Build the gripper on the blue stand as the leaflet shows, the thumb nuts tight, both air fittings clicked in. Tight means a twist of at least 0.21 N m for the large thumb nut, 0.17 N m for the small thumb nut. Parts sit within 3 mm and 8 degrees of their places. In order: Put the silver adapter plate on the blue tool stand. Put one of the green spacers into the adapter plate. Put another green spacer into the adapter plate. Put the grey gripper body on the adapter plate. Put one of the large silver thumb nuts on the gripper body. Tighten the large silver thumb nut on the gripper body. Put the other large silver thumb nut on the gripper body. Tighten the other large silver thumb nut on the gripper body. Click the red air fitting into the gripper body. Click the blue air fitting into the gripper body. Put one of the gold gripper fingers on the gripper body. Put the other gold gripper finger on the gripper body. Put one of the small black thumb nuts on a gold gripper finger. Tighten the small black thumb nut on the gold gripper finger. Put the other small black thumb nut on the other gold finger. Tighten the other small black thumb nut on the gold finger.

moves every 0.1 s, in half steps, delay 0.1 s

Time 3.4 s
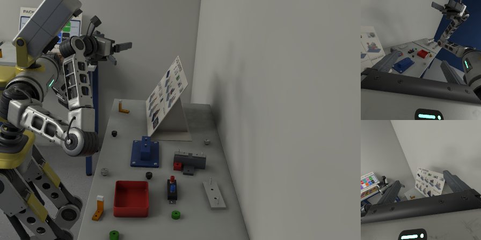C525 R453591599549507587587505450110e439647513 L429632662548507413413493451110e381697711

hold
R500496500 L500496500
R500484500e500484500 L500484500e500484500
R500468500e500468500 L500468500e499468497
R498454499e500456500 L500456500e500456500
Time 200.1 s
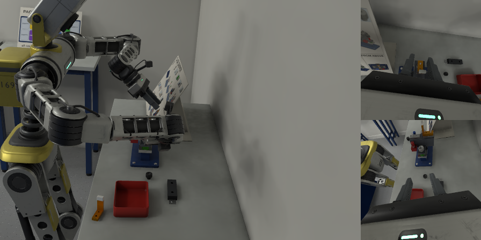C525 R493659543479564573596500528045e442612470 L493653609572568490486500401033e456617684

L497484537498554499500
L496488539500556500503
L496486539499556497500
L496484539499554497500
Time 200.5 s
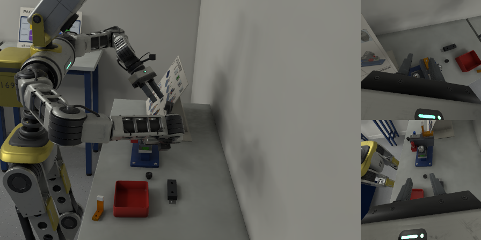C525 R493659543479564574596500528045e442613470 L492650617562568462448500414041e436615704

L494484538499552497500
L496486535498548499504
L496490528498538499500
L497494517499526497500
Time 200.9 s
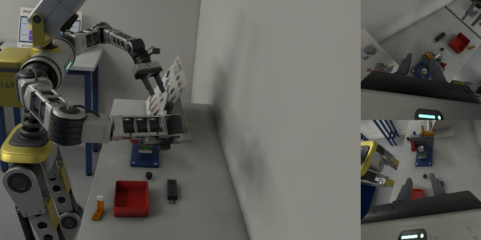C525 R493659543479564574596500528045e442613470 L491647626545567441420500440045e419613713

L498498508501514498500
hold
L498500499
hold
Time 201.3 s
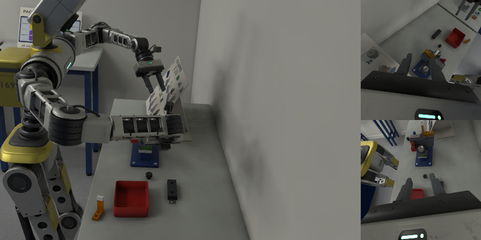C525 R493659543479564573596500528045e442613470 L491646627542567438417501445045e418613713

hold
R502502501
R504504500499498495500
R509510501497498489500
R512516503498496483500
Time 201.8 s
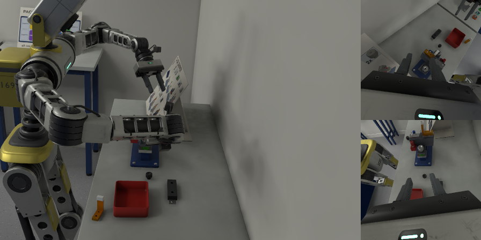C525 R494659543480565573596498529045e442613470 L491646627542567438417501445045e418613713

R519520504499496478500e500514500 Le502500501
R525524505495494472500e501520503
R529526505494492466500e502518501
R535528507495490460500e501520503 Le498496499
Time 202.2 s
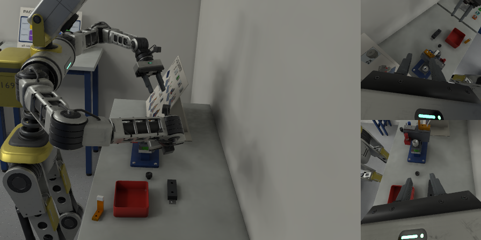C525 R499665544491571570592479534045e442616470 L491646627542567438417501445045e418614713

R541528505494490455500e499526502
R546528504492488449500e497524501
R551526504489486443500e497526501
R558518504488484437500e498534503
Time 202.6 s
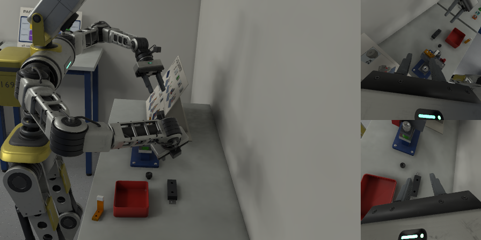C525 R508670545508574567578454542045e442620470 L491646627541567438417501445045e418613713

R561510503488484433500e495534501
R563502502486482429500e492538502
R564492500482482423500e491542504
R564480498480482419500e486538501
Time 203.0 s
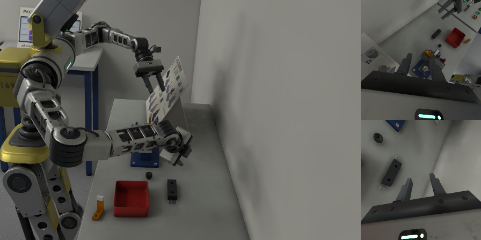C525 R521671545536569563540428556045e441627471 L491646627542567438417501445045e418613713

R559468495477482415500e481540501
R553456492472484412500e478542501
R546446488470486409500e475540499
R535436483465488406500e472540500
